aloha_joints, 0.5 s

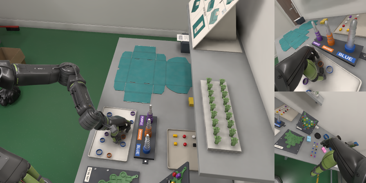R joints 120 36 -81 109 -94 96 -108, 445 -103 333, 0 0 -100, 100 0 0, 96, tips 15 -12 123, 21 106 124, 4 106 125, -13 107 122, -28 104 102. L joints 58 48 -68 101 27 -98 121, 544 319 10, 27 -4 -96, -33 -94 -5, 21, tips 17 -22 106, 17 -72 108, 7 -43 74, -10 -40 66, -21 -39 59. Torso joints 348. Base. Camera 787 -288 913, -21 69 -69, 95 30 1
[1.011, 0.838, -1.193, 1.770, 0.467, -1.714, 2.120, 0.22, 0.017, -0.022, 0.106, 0.017, -0.072, 0.108, 0.007, -0.043, 0.074, -0.010, -0.040, 0.066, -0.021, -0.039, 0.059, 2.092, 0.630, -1.419, 1.905, -1.640, 1.678, -1.877, 1.00, 0.015, -0.012, 0.123, 0.021, 0.106, 0.124, 0.004, 0.106, 0.125, -0.013, 0.107, 0.122, -0.028, 0.104, 0.102, 0.348, 0.000, 0.000, 0.000]

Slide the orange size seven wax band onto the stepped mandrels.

[0.997, 0.836, -1.196, 1.762, 0.457, -1.701, 2.126, 0.14, 0.018, -0.027, 0.106, 0.018, -0.065, 0.108, 0.007, -0.043, 0.074, -0.010, -0.040, 0.066, -0.022, -0.039, 0.059, 2.093, 0.630, -1.419, 1.906, -1.640, 1.678, -1.877, 1.00, 0.015, -0.012, 0.123, 0.021, 0.106, 0.124, 0.004, 0.106, 0.125, -0.013, 0.107, 0.122, -0.028, 0.104, 0.102, 0.348, 0.000, 0.000, 0.000]
